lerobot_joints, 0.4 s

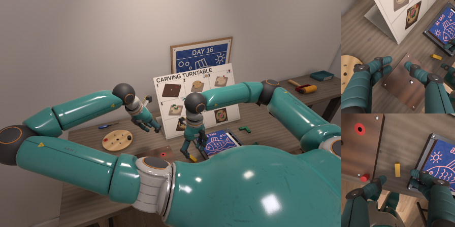R joints 119 25 -70 109 -86 95 -16, 338 86 887, 1 -1 -100, 59 -81 1, 51, tips 0 -34 145, 12 33 147, -12 34 147. L joints 88 108 -48 134 -73 64 -73, 422 248 950, 29 -30 -91, -61 -79 7, 26, tips 0 22 145, 12 -21 146, -12 -21 146. Torso joints 377. Base. Camera -184 195 1471, 80 -3 -59, -7 -100 -4
{"right_j1.pos": 118.5, "right_j2.pos": 24.8, "right_j3.pos": -69.5, "right_j4.pos": 108.8, "right_j5.pos": -86.1, "right_j6.pos": 95.1, "right_j7.pos": -16.4, "right_grip.pos": 40, "right_thumb_x.pos": 0.0, "right_thumb_y.pos": -34.2, "right_thumb_z.pos": 145.4, "right_index_x.pos": 11.5, "right_index_y.pos": 33.3, "right_index_z.pos": 146.8, "right_middle_x.pos": -11.5, "right_middle_y.pos": 33.8, "right_middle_z.pos": 146.8, "left_j1.pos": 88.4, "left_j2.pos": 108.0, "left_j3.pos": -47.7, "left_j4.pos": 134.3, "left_j5.pos": -73.1, "left_j6.pos": 63.6, "left_j7.pos": -73.1, "left_grip.pos": 21, "left_thumb_x.pos": 0.0, "left_thumb_y.pos": 22.4, "left_thumb_z.pos": 145.4, "left_index_x.pos": 11.5, "left_index_y.pos": -20.9, "left_index_z.pos": 146.4, "left_middle_x.pos": -11.5, "left_middle_y.pos": -21.1, "left_middle_z.pos": 146.4, "t1.pos": 377.5, "forward.pos": 0.0, "left.pos": 0.0, "turn_left.pos": 0.0}

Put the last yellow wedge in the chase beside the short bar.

{"right_j1.pos": 115.7, "right_j2.pos": 24.1, "right_j3.pos": -72.0, "right_j4.pos": 108.5, "right_j5.pos": -89.6, "right_j6.pos": 92.7, "right_j7.pos": -17.1, "right_grip.pos": 10, "right_thumb_x.pos": 0.0, "right_thumb_y.pos": -14.3, "right_thumb_z.pos": 145.4, "right_index_x.pos": 11.5, "right_index_y.pos": 13.6, "right_index_z.pos": 146.8, "right_middle_x.pos": -11.5, "right_middle_y.pos": 13.0, "right_middle_z.pos": 146.8, "left_j1.pos": 88.4, "left_j2.pos": 108.0, "left_j3.pos": -47.7, "left_j4.pos": 134.3, "left_j5.pos": -73.0, "left_j6.pos": 63.5, "left_j7.pos": -73.2, "left_grip.pos": 21, "left_thumb_x.pos": 0.0, "left_thumb_y.pos": 22.3, "left_thumb_z.pos": 145.1, "left_index_x.pos": 11.5, "left_index_y.pos": -21.0, "left_index_z.pos": 146.3, "left_middle_x.pos": -11.5, "left_middle_y.pos": -20.6, "left_middle_z.pos": 146.3, "t1.pos": 377.5, "forward.pos": 0.0, "left.pos": 0.0, "turn_left.pos": 0.0}
